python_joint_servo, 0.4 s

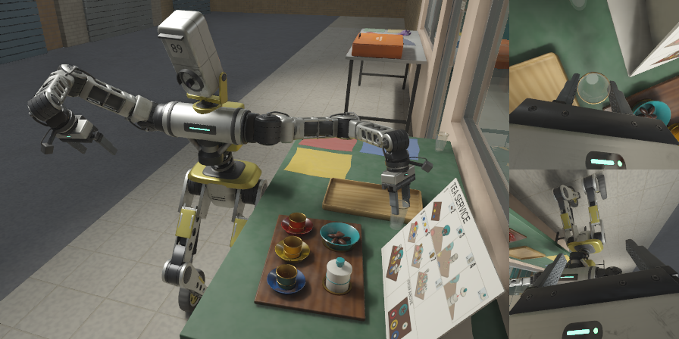R joints -45 142 52 81 153 -112 40, 369 -217 265, -57 17 -81, -10 -98 -14, 110. L joints 98 128 -85 98 -100 89 28, 148 674 101, 14 22 -97, 85 -52 1, 52. Torso joints 289. Base. Camera 1271 555 755, -85 -26 -45, -30 95 0
right.servo_j([-0.794, 2.486, 0.911, 1.421, 2.673, -1.957, 0.706])
right.gripper.move(0.110)
left.servo_j([1.708, 2.228, -1.476, 1.715, -1.747, 1.550, 0.491])
left.gripper.move(0.052)
torso.move(0.289)
base.move(0.000, 0.000, 0.000)

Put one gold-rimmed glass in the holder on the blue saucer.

right.servo_j([-0.795, 2.485, 0.911, 1.423, 2.672, -1.955, 0.706])
left.servo_j([1.702, 2.205, -1.313, 1.815, -1.702, 1.719, 0.556])
left.gripper.move(0.049)
torso.move(0.290)
